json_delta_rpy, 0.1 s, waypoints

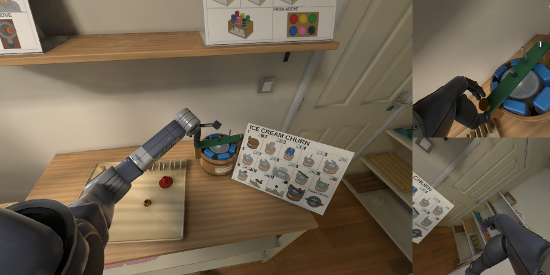R 357 -401 1280, 26 -33 -91, 89 -29 36, 96, tips 15 -12 123, 21 106 124, 4 106 125, -13 107 122, -28 104 102. L 622 214 1051, 0 -1 -100, -97 -26 0, 33, tips 15 -23 124, 23 -71 126, 6 -71 125, -10 -40 66, -21 -39 60. Base. Camera 112 22 1597, 69 20 -69, 28 -96 0

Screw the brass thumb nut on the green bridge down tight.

{"right": {"position": {"x": 0.2, "y": -0.4, "z": -0.3}, "rotation": {"roll": 0.4, "pitch": 0.3, "yaw": 0.3}}, "left": {"position": {"x": 0.3, "y": 0.5, "z": -0.6}, "rotation": {"roll": 0.6, "pitch": 0.6, "yaw": 26.8}, "grip": 0.33, "thumb": {"thumb_x": 0.1, "thumb_y": 0.4, "thumb_z": 0.0}, "index": {"index_x": 0.0, "index_y": 1.5, "index_z": 0.0}, "middle": {"middle_x": 0.0, "middle_y": 0.1, "middle_z": 0.0}, "ring": {"ring_x": 0.1, "ring_y": -0.1, "ring_z": -0.8}, "little": {"little_x": 0.4, "little_y": 0.0, "little_z": 0.0}}}
